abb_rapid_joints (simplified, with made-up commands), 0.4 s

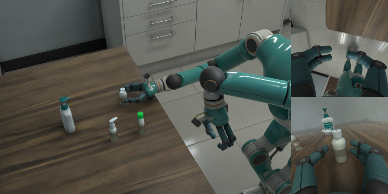R joints 42 43 -2 107 -10 -37 145, 693 -347 41, 99 -7 -8, -8 -99 -10, 54, tips 0 -36 145, 12 35 147, -12 35 147. L joints 164 60 -116 71 -57 105 -48, 560 239 269, -7 18 -98, 12 -98 -19, 35, tips 0 27 129, 12 -25 130, -12 -25 130. Torso joints 300. Camera 1034 960 1202, -24 -71 -66, -93 35 -4
T_ROB_R: MoveAbsJ [42.1,43.2,-2.4,106.9,-10.2,-37.0,145.3], v10, fine, tool0;
T_ROB_R: g_MoveTo 54.2;
T_ROB_R: Set_thumb [0.0,-36.4,145.2];
T_ROB_R: Set_index [11.5,34.8,146.6];
T_ROB_R: Set_middle [-11.5,34.9,146.6];
T_ROB_L: MoveAbsJ [163.7,60.2,-116.0,71.5,-57.1,104.8,-47.9], v10, fine, tool0;
T_ROB_L: g_MoveTo 34.8;
T_ROB_L: Set_thumb [0.0,26.6,129.3];
T_ROB_L: Set_index [11.5,-25.3,130.4];
T_ROB_L: Set_middle [-11.5,-25.3,130.4];
Set_torso [299.5];

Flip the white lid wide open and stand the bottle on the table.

T_ROB_R: MoveAbsJ [37.0,43.8,-0.3,114.8,-9.6,-40.3,144.9], v100, fine, tool0;
T_ROB_R: g_MoveTo 70.0;
T_ROB_R: Set_thumb [0.0,-44.5,145.2];
T_ROB_R: Set_index [11.5,43.0,146.6];
T_ROB_R: Set_middle [-11.5,42.6,146.6];
T_ROB_L: Set_thumb [0.0,26.4,129.0];
T_ROB_L: Set_index [11.5,-25.0,130.4];
T_ROB_L: Set_middle [-11.5,-25.0,130.4];
